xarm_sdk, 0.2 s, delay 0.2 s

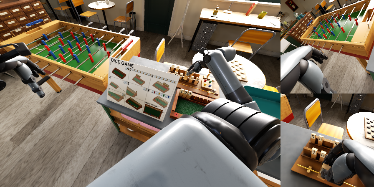R 356 -609 147, 23 44 -87, 49 -82 -29, 9, tips 17 34 123, 25 60 124, 6 59 125, -13 42 57. L 516 123 354, 0 0 -100, -100 0 0, 96, tips 17 13 122, 29 -106 123, 6 -107 125, -18 -107 121. Base. Head -34 54. Camera 111 -41 624, 49 -33 -81, -56 -83 0
right.set_servo_cartesian([355.9, -609.2, 147.5, -161.6, -23.9, 23.4])
right.set_gripper_position(77)
right.move_thumb(16.8, 34.1, 123.4)
right.move_index(24.7, 59.8, 124.2)
right.move_middle(5.6, 58.8, 124.9)
right.move_ring(-13.5, 42.2, 56.9)
left.set_servo_cartesian([516.5, 123.0, 353.5, 179.9, 0.0, -90.0])
left.set_gripper_position(850)
left.move_thumb(16.9, 12.7, 122.0)
left.move_index(29.1, -106.0, 123.5)
left.move_middle(5.6, -106.9, 124.6)
left.move_ring(-18.0, -107.0, 121.0)
base.move(0.0, 0.0, 0.0)
head.move(-34.0, 54.0)

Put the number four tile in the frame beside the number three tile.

right.set_servo_cartesian([255.5, -591.3, 145.5, -160.6, -27.0, 22.2])
right.set_gripper_position(0)
right.move_thumb(18.8, 52.0, 117.4)
right.move_index(23.6, 52.5, 121.6)
right.move_middle(5.6, 48.8, 119.9)
right.move_ring(-13.4, 42.7, 56.4)
left.set_servo_cartesian([516.3, 123.1, 353.9, 180.0, 0.0, -90.0])
base.move(0.0, -0.1, 0.0)
